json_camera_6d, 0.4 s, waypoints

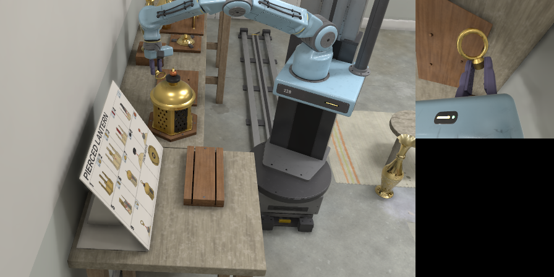R -204 -255 1670, 1 91 42, -81 25 -53, 18. Base. Camera 986, 6 -77 -63
{"arm": {"position": [-0.204, -0.255, 1.670], "rotation": [0.591, 0.334, -0.734, -0.807, 0.255, -0.533], "gripper": 0.018}, "base": [0.000, 0.000, 0.000]}

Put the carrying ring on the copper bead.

{"arm": {"position": [-0.179, -0.275, 1.595], "rotation": [0.435, 0.058, -0.898, -0.899, -0.034, -0.438], "gripper": 0.011}, "base": [0.000, 0.000, 0.000]}
